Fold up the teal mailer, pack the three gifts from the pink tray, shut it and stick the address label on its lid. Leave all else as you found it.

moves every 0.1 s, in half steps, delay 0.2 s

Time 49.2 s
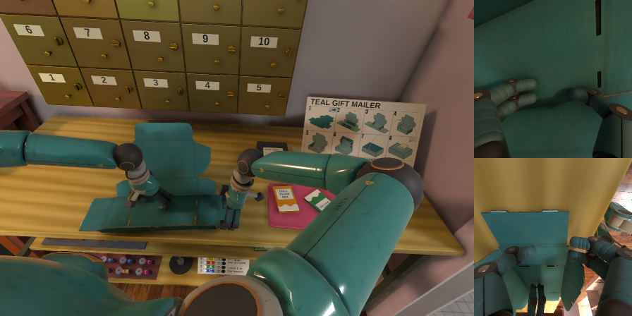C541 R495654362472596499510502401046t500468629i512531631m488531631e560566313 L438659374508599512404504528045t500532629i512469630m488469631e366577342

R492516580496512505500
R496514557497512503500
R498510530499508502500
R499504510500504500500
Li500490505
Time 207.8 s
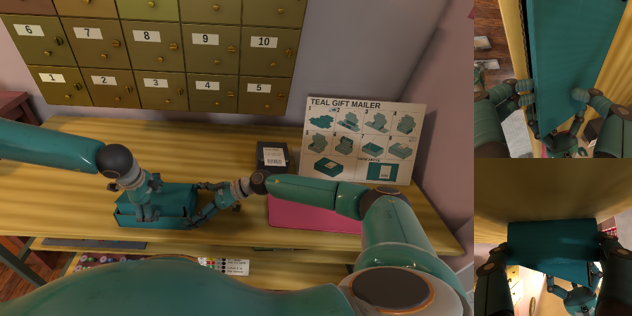C541 R471650367413550503496500400126t500424645i512573646m488574645e579595324 L447639359515595526503473596048t500534630i512468631m488469631e373552324

L501480496474500499500t500500499i500499500m500498500
Ri500469506m500487505 L501468498489500501500
L500470516492500506500
L501484530491500511500
L500498531492500512500
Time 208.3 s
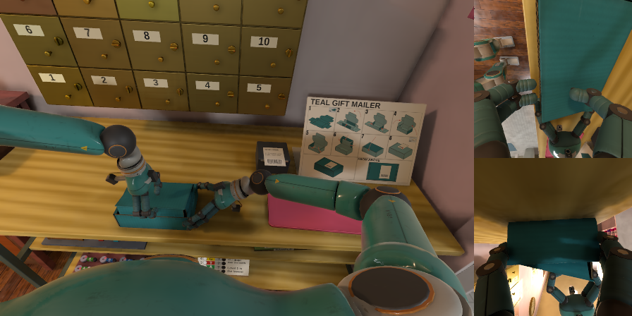C541 R471650367413550503496500400126t500424645i512573646m488575645e579595324 L446634358513599506503493600045t500532629i512469630m488470630e374550325

L499504526494500510500
L500504513495500506500
hold
hold
Rt500520506i500476506m500490504 L500508500
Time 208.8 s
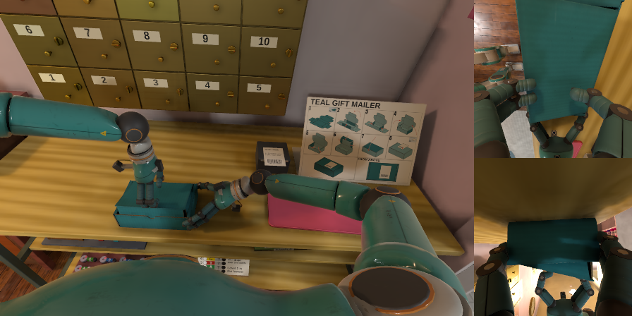C541 R471650367413550503496500400126t500424645i512573646m488575646e579595324 L446634363505600499503500600045t500532629i512469630m488470630e381550329

Rt500507503i500492503m500497502 L500518500e503502503
Rt500499500i500501500m500501500 L498530499
Rt500498500i500502500m500501500 L500534500
Rt500498499i500503499m500502499 L499534502i500500501
Rt500497498i500503498m500503498 L499528502
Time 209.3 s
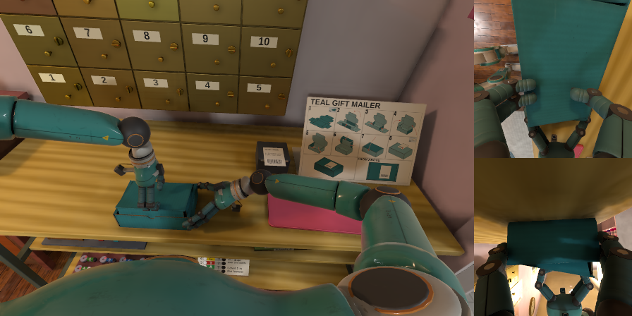C541 R471650367413550503496500400126t500422644i512575646m488578645e579595324 L446638363505600499503500600045t500532629i512469630m488470630e382551330

Rt500490493i500511493m500510493 L500520500
Rt500488491i500513491m500512491 L500514500i500500501
Rt500491493m500509493 L500508500
Rt500496497m500504497 Lt500500501
Li500499501
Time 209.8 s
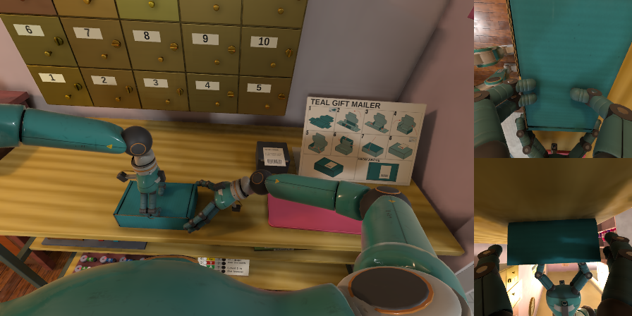C541 R471650367413550503496500400126t500411637i512586639m488587638e579595324 L446644363505600499503500600045t500532629i512469630m488470630e383555331

hold
hold
R518492500t500505504i500497503m500496503 L500490497t500494501i500504501m500504501
R541482498t500513509i500489508m500488508 L500476497i500505500
R565470501497504503500t500513509i500488508m500488508 L497458497500506500500t500494500i500506500m500505501
R581466504491510508500t500514506i500486507m500488507 L494450498500512500500i500506500m500505500
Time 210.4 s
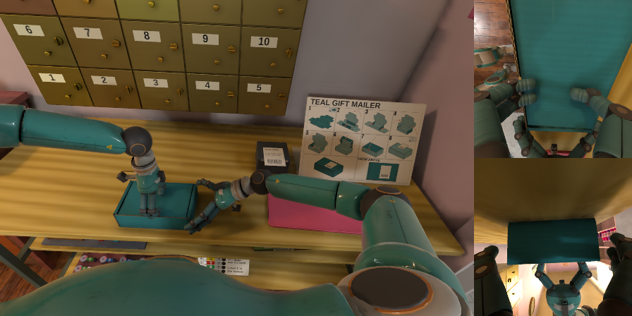C541 R472650367413550503496500400126t500410636i512589637m488589637e580595324 L446643363505600499503500600044t500531630i512469631m488470630e383554330

R575472511481520516500t500512503i500487504m500488504 L488460505502520501500t500497500i500506500m500505500
R559480517473528522500t500509501i500489502m500488502 L484474513502528501500t500498500m500504500
R550486519471532525500t500503500i500489501m500489501 L481484516502530501500t500498500
R548486520471534525500i500487500m500487500 L480490517502530501500t500499499i500503499m500503499
R548486520471534525500t500502500i500488500m500488500 L480492517502532501500t500493496i500508497m500508497
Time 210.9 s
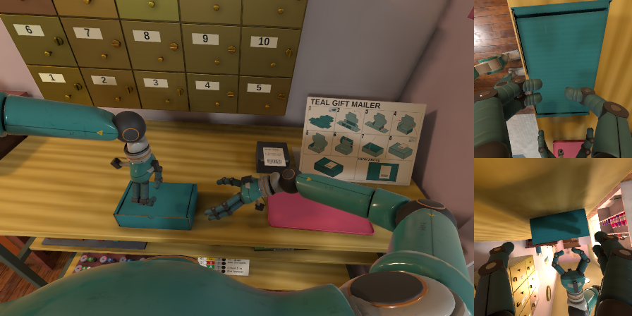C541 R491642369410542510483486403123t500430645i512570646m488570646e593593313 L444633364505600500518499598029t500524630i512478631m488477631e380549328

R548486520471534525500t500510500i500488500m500488500 L481492516502530501500t500499499i500501499m500502499
R548486520471534525500t500511500i500487500m500488500 L481490516500530503500t500500501i500498501m500498501
R548486520471534525500t500510500i500487500m500488500 L481490516500530503500i500496501e495494496
R548486520471532525500t500509500i500488500m500488500 L481490516502530501500e495492496
R547486519472534523500t500509500i500488500m500488500 L480492517502530501500m500499500e495494496
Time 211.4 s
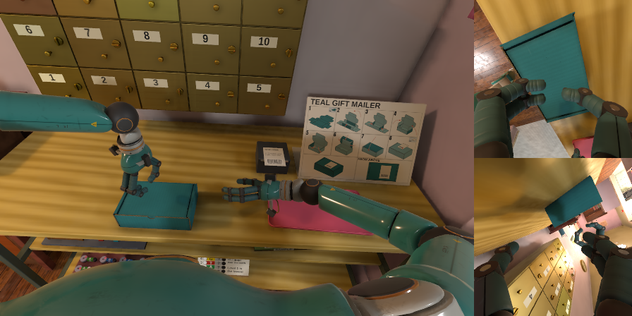C541 R504638375408526531460454421096t500438646i512551646m488552647e600598301 L438630368503600500545499589022t500521628i512481630m488481630e378549327

R547488519472534523500t500509500i500488500m500488500 L481492516502530501500
R547486519471534525500t500510500i500488500m500488500 L481490516502532501500
R547486519471534525500t500510500i500488500m500488500 L481492516502532501500
R547486519472534526500t500510500i500488500m500488500 L481492516502530501500
R546486521472534526500t500511500i500495500m500495500 L479492516502530501500
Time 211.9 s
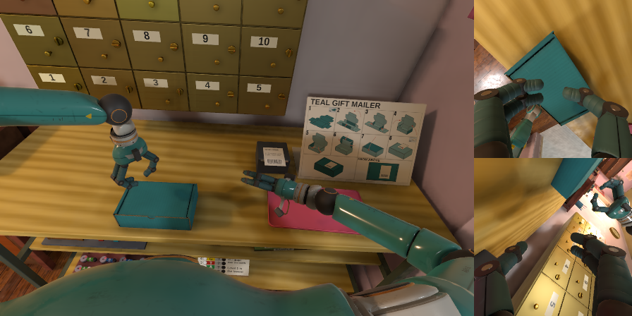C541 R517634381417518553454426452065t500452646i512533646m488534647e604599291 L433628373502600500569498572025t500522630i512479630m488479631e377548326

R546486521471534525500t500512500i500495500m500495500 L479490516502530501500
R546484521472532523500t500512500m500496500 L481490516502530501500
R547484519472532523500t500513500 L483492517500530503500
R546484521471534525500t500504499i500496499m500496499 L481492516500530503500
R547484522471534525500t500512496i500490497m500490497 L481490516502530501500
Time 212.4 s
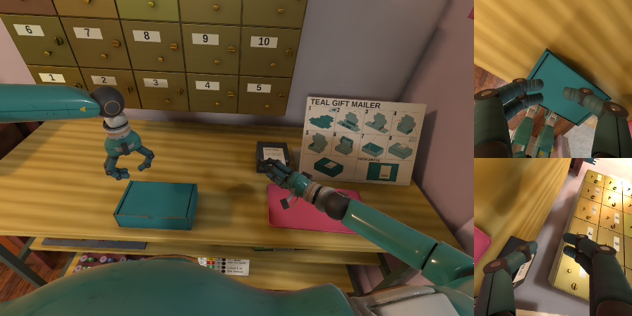C541 R531630387433517573464407489037t500469646i512522647m488523647e607599284 L428625377501600501587498549025t500522630i512479630m488479631e375548325

R547484522471534525500t500504499i500498500m500498500 L481490516502530501500
R544484519472532523500t500510498i500496499m500495499 L481492516502530501500
R535488517476526519500t500498502i500505502m500505502 L485494514502524501500
R525490514483520514500 L489494509502518501500
R513494506m500505501 L495496503
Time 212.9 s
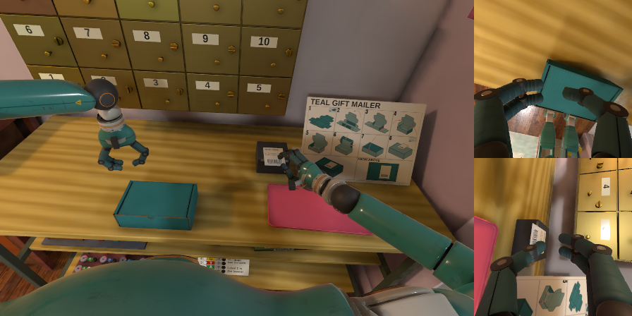C541 R544625393454526585488403523018t500481644i512517645m488516645e610596281 L423623382500600502597499522025t500522630i512479630m488479631e375548325

R504498501499504502500
Ri500501500 L500500500
R500500500500500500500
hold
R499502502
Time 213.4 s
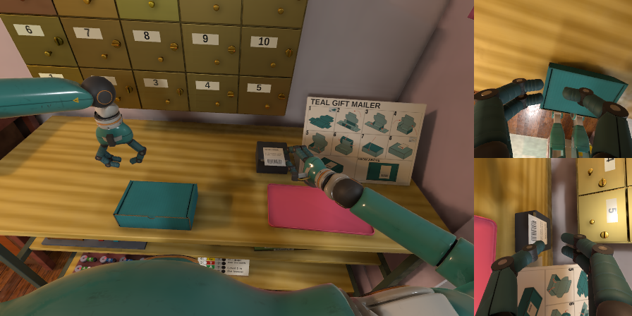C541 R548624395460530587497405532025t500478645i512521647m488521647e610595282 L421622383500600502599500514025t500522630i512479630m488479631e374548325

R497514503506500500500
R496528505511500499500
R493546508518500500500
R491558511524500500500
R490564515524500500500
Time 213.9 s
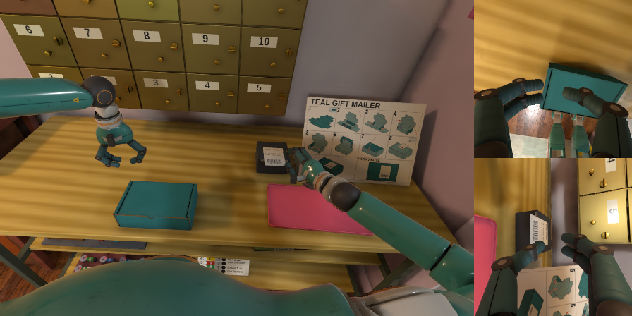C541 R547627395460527588497404528025t500478645i512521647m488521647e608600281 L421622383500600502599500514025t500522630i512479630m488479631e374548325

R487558518521500500500
R486538522514502499500
R486518525507502498500
R487506528503500500500
R488504526
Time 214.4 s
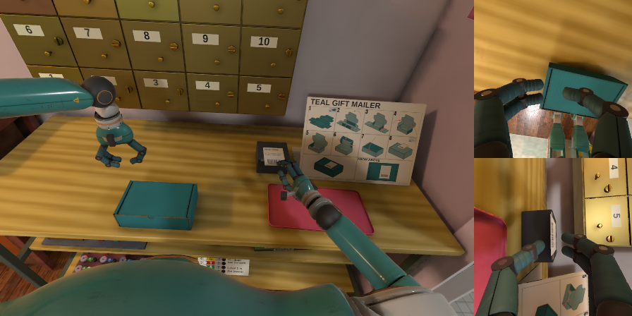C541 R544641400460510591496400509025t500478645i512521647m488521647e592622277 L421622383500600502599500515025t500522630i512479630m488479631e374548325

R492502522
R493500515
R496500507
hold
hold
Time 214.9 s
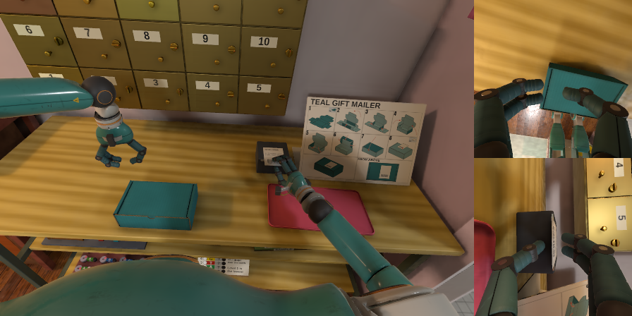C541 R541642406460508591496400508025t500478645i512521647m488521647e588624283 L421622383500600502599500515025t500522630i512479630m488479631e374548325

hold
Rt500505500i500495500m500495500
hold
Rt500505500i500495500m500495500
Rt500505500i500495500m500495500
Rt500505500i500495500m500495500
Rt500505500i500495500m500495500
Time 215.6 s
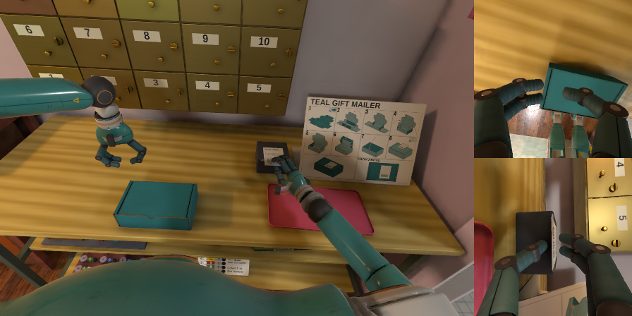C541 R541642406460509591496400508016t500483645i512517647m488517647e588624284 L421622383500600502599500515025t500522630i512479630m488479631e374548325

Rt500505500i500494500m500495500
Rt500505500i500494500m500495500
Rt500505500i500494500m500495500
Rt500505500i500495500m500495500
Rt500505498i500495498m500496498
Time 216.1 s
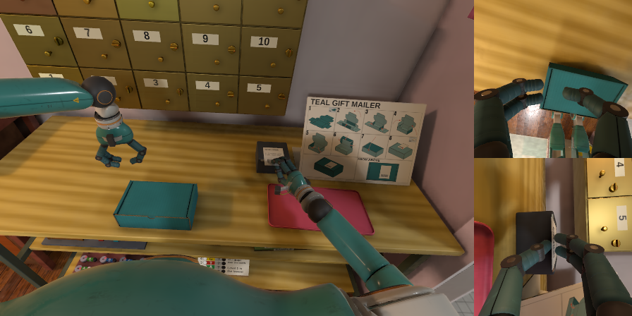C541 R541642406460509591496400508002t500490646i512509647m488510647e588624284 L421622383500600502599500515025t500522630i512479630m488479631e374548325

Rt500516491i500486493m500487494
Rt500526482i500478487m500480488
Rt500528480i500476486m500478487
Rt500528481i500476486m500478488
Rt500527482
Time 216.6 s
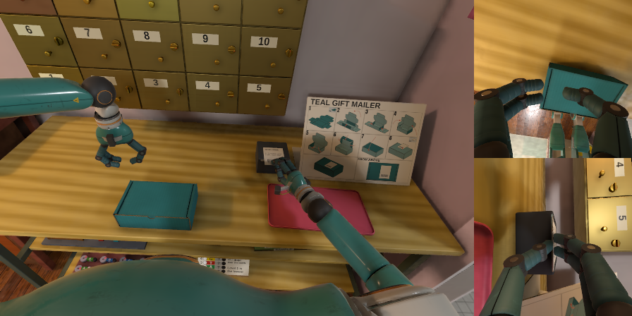C541 R541642406460509591496400508000t500493645i512507647m488506646e588624284 L421622383500600502599500515025t500522630i512479630m488479631e374548325

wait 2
R501496496
R504486493
R505474488496500499500
R506464487490500499500
R505458488483500501500
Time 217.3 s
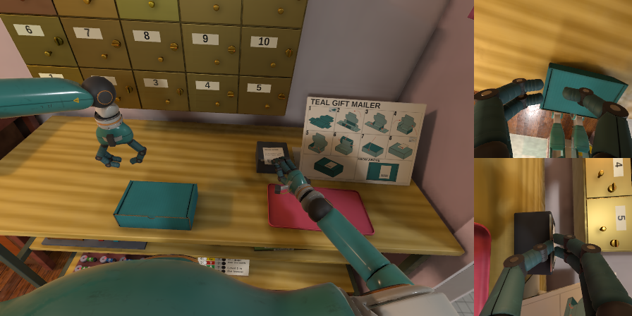C541 R541641406460509591496400508000t500495644i512506646m488506646e588623283 L421622383500600502599500515025t500522630i512479630m488479631e374548325

R506452487477500502500
R506454487477500502500
R505464488482498500500
R502478494489498501500
R501490498494500500500
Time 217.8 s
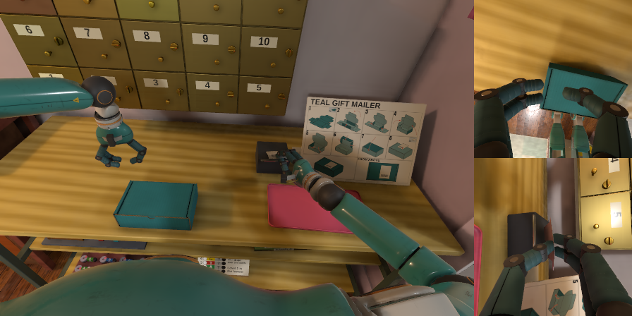C541 R543630402461523589497403524000t500495644i512506646m488506646e602607286 L421622383500600502599500515025t500522630i512479630m488479631e374548325

hold
hold
hold
R477498493503500500500 L500498500
R449496483504500501500 L500496500
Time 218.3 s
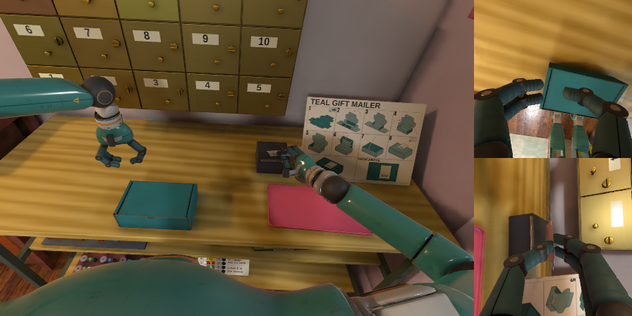C541 R543627401460528587497404529000t500495644i512506646m488506646e605601287 L421622383500600502599500515025t500522630i512479630m488479631e374548325

R418496472505500504500
R398494465506502505500
R388492462508502507500e430582493
R388492462508500507500
R387492463508500507500
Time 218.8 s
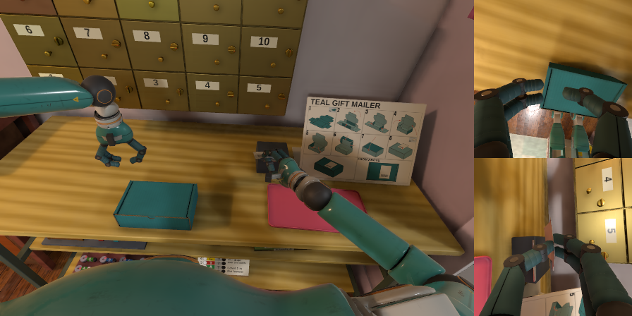C541 R527626396460524589499403525000t500495644i512506646m488506646e597614286 L421621383500600502599500515025t500522630i512479630m488479631e374547325

R385494462508500507500
R388494462508502507500e403562490
R388494462506502505500e400552488
R388492462506500505500
R388492462507500504500
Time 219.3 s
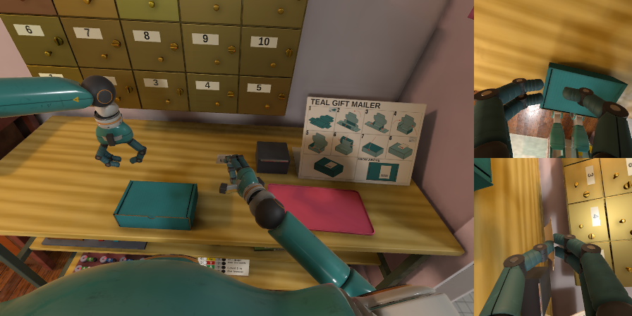C541 R496624386460515590506402518000t500495644i512506646m488506646e572633284 L421621383500600502599500515025t500522630i512479630m488479631e374547325

R388496462507500504500
R387494463508500507500e391520470
R388492462508500507500e393510469
R395496460503500505500e401504465
R423512458495500503500e429500466
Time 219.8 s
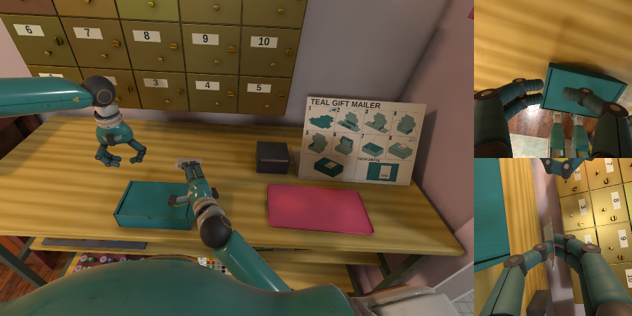C541 R465621375460507591511401512000t500495644i512506646m488506646e542642277 L421621383500600502599500515025t500522630i512479630m488479631e374547325

R457528458485500503500e464500469
R483530467483500501500
R495522478486500501500
R498512490
Rt500526484m500478488
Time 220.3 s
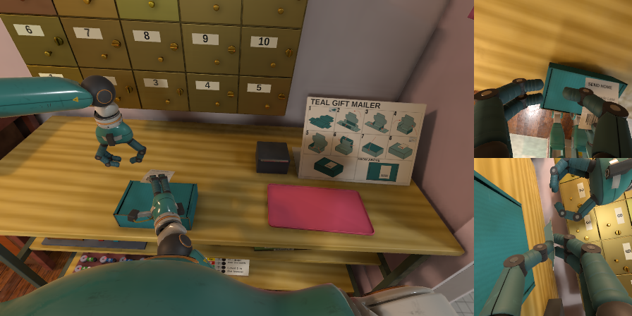C541 R447625365460511591514403518000t500495644i512506646m488506646e526643268 L421621383500600502599500515025t500522630i512479630m488479631e374547325

R502500501498500499500
hold
hold
R495506496496500499500
R491512492491500498500 L506504500
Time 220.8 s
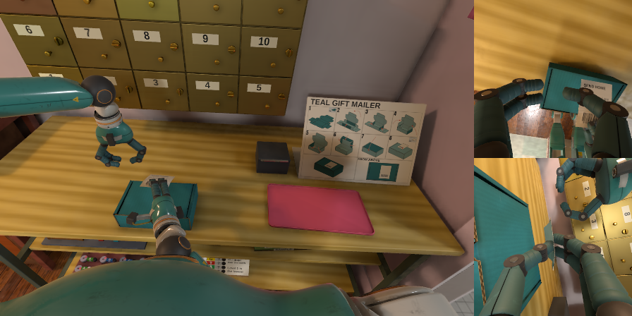C541 R447627363460515591514403522000t500495644i512506646m488506646e526643268 L421621383500600502599500515025t500522630i512479630m488479631e374547325

R488520490487498500500 L532520493
R489526488484498500500 L560538485e530510520
R493528489486500498500 L577550481
R497524492489500498500 L578552483
R498514496493500499500 L569562480
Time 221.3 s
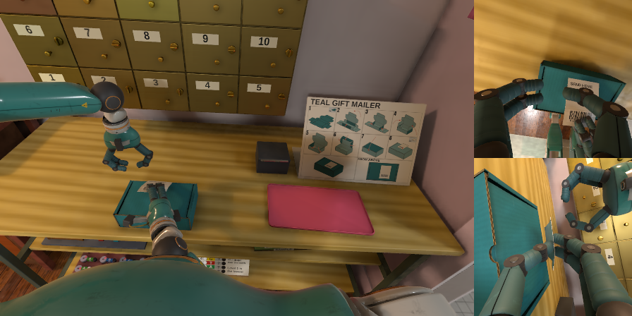C541 R445631361460523589513406531000t500495644i512506646m488506646e524643267 L428626381500600502599500515025t500522630i512479630m488479631e378549327

R500504500497500500500 L557564483
L536552489
L514534496
L500522500
L499514502
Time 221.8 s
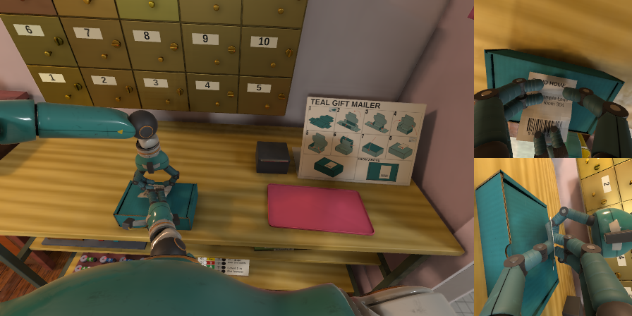C541 R445634360460529587512407536000t500495644i512506646m488506646e523643266 L445641377500600502599500515025t500522630i512479630m488479631e388557333

L500508500
hold
Lt500501501
Li500499501m500499501
Rt500520489i500482491m500482491
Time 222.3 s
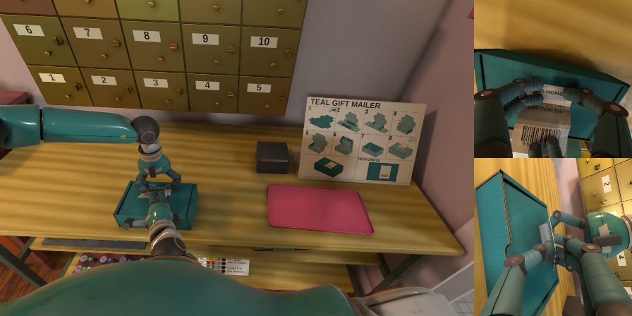C541 R445635360460529587512407536000t500495644i512505646m488506646e523643266 L445644377500600503599500515025t500522629i512479630m488479630e389559333

Rt500507497i500494498m500494498
Rt500499500i500501500m500501500 Lt500502501
Rt500498500i500502500m500502500
Rt500497499i500503499m500503499 Li500499502m500499502
Rt500496500i500504500m500504500 Lt500502502
Rt500486500i500512500m500512500
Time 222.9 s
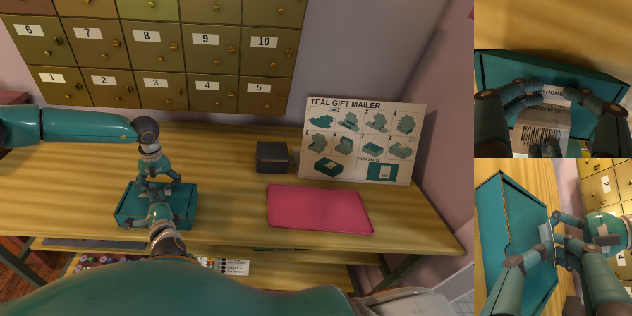C541 R445634360460528587512407536000t500493645i512507647m488508646e523643266 L445644377500600503599500515025t500522629i512479630m488479630e389559333

Rt500477501i500518501m500517501
Rt500476500i500515500
Rt500480500 Li500498501m500498501
Rt500486500
Li500498501m500498501
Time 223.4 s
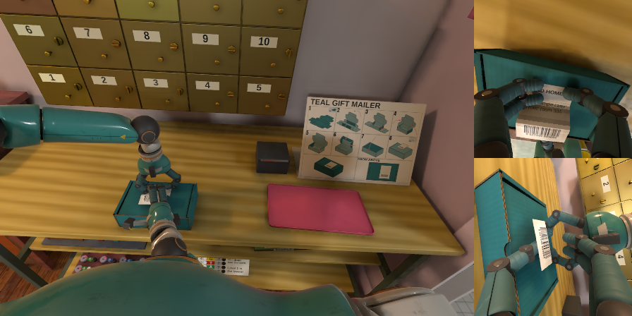C541 R445634360460528587512407536034t500472644i512524647m488524647e524643266 L445644377500600503599500515025t500522629i512479631m488479631e389559333

Rt500492501
Rt500494502
Rt500495502
Rt500496502
Rt500497501
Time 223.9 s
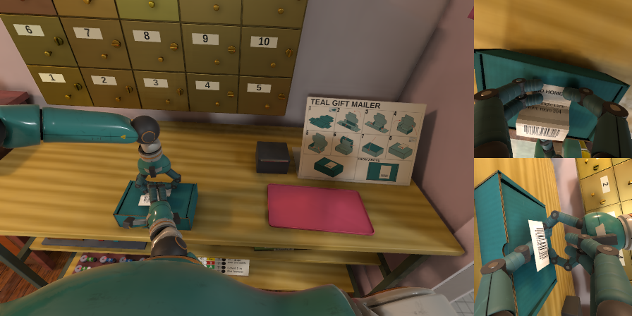C541 R445633360460529587512407536042t500467645i512526646m488526647e523643267 L445644377500600503599500515026t500522629i512479631m488479631e389559333

Rt500498501
R496506502t500499501
Rt500500501
Rt500500501 Lt500502501
hold
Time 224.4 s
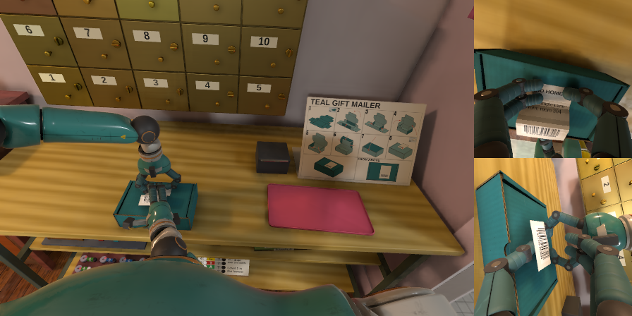C541 R445634360460529587512408536041t500469646i512526646m488526647e524643267 L445644377500600503599500515026t500522629i512479631m488479631e389559333

Rt500500501
Rt500501500 Lt500503502
hold
hold
Rt500500499
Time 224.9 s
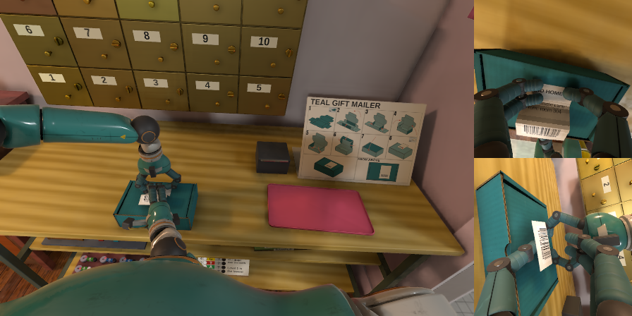C541 R445634360460529587512408536038t500471646i512526646m488526647e523643267 L445644377500600503599500515026t500522629i512479631m488479631e389559333

Rt500500499
Rt500500499
R500502497
R501502493
R500502487
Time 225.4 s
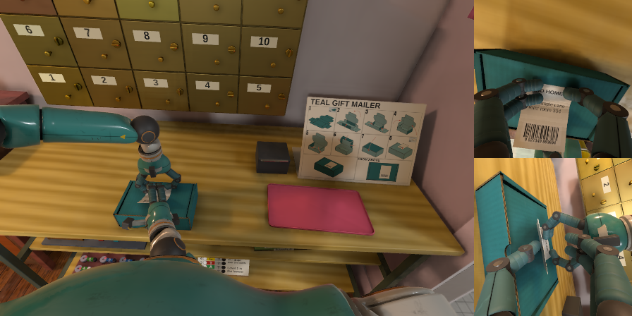C541 R445634360460529587512407536037t500472645i512526646m488526647e523643267 L445644377500600503599500515026t500522630i512479631m488479631e389559333

R500500482
R500500479
R501500480t500501500
R520496483500490500500 Li500498502
R546492487500478500500e593508530
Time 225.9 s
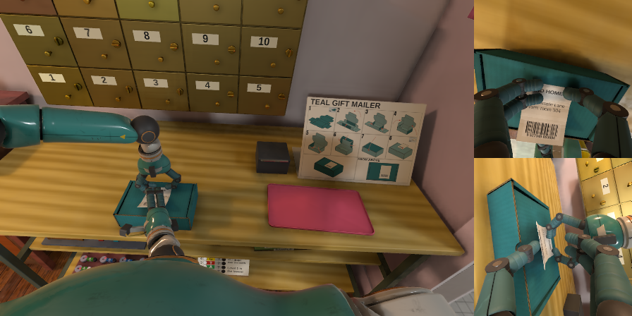C541 R445634355460529587512407536037t500472645i512526646m488526647e524643263 L445644377500600503599499515026t500522630i512479631m488479631e388559333

R570488492500466500500 Lt500502501
R585484496500456500500
R576484497500460500500
R557486498500470500500 Lt500501501
R531492500500482500500 Li500498501
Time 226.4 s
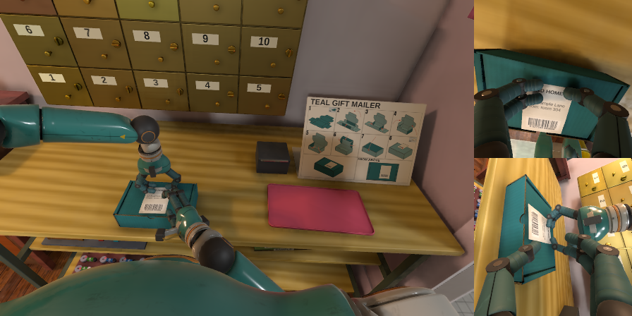C541 R460631352438529573502407538037t500473645i512526646m488526647e552642272 L445643377500600503599500515027t500523630i512479631m488478631e389559333

hold
R502500501
hold
hold
L498502499m500499501
L498494499t500500501
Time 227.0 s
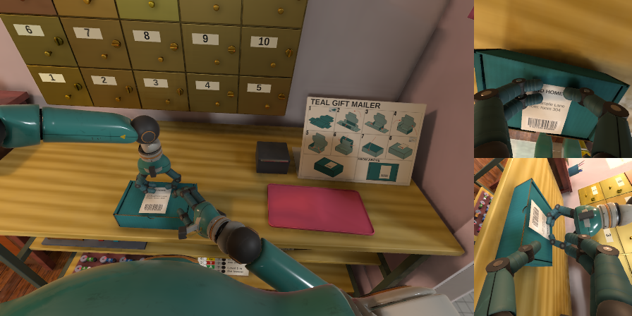C541 R466630351430529566498407538037t500473645i512526646m488526647e569636280 L445643377500600503599500515027t500523630i512479631m488478631e389559333

L498486487
L499480473t500499500i500500499m500501500
L499490465t500499499i500501499m500501499
L498506462
L499520473i500501500
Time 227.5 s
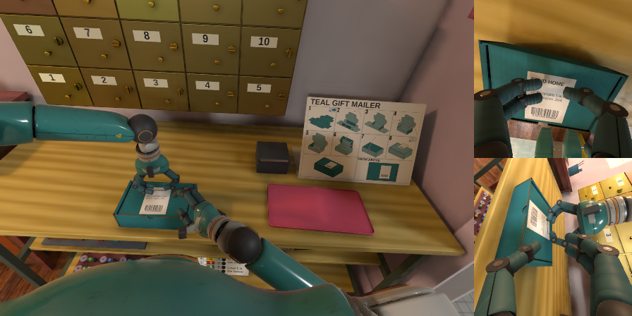C541 R466630352430529566498407538037t500473645i512526646m488526647e569636280 L445641373500600503599500515027t500523630i512477631m488478632e387557332

L499522489
L500516497
hold
L500494500
L501480496
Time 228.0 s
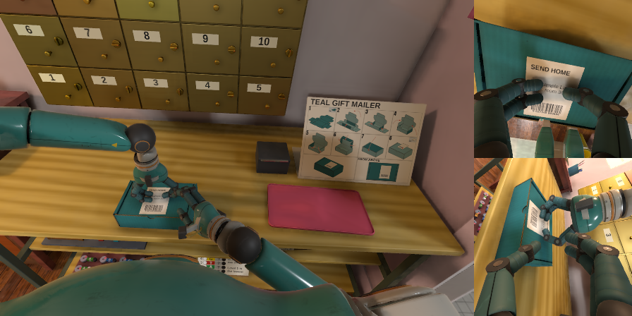C541 R466630352430529566498407538037t500473645i512526646m488526647e569636280 L444644368500600503599500515026t500522629i512478630m488479630e384557331

L500480476e490478494
L499492455
L498508459
L498520477
L498522493
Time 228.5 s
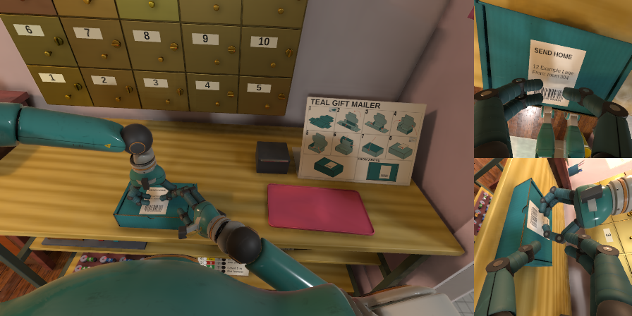C541 R466630352430529566498407538037t500473645i512526646m488526647e569636280 L444641362500600503599500515026t500522629i512478631m488479630e382554330

L500516500
hold
hold
hold
Rt500493500i500507500m500507499 L501494498t500509500i500492500m500492500
Rt500485500i500515500m500516499 L500482497t500518505i500481507m500481507
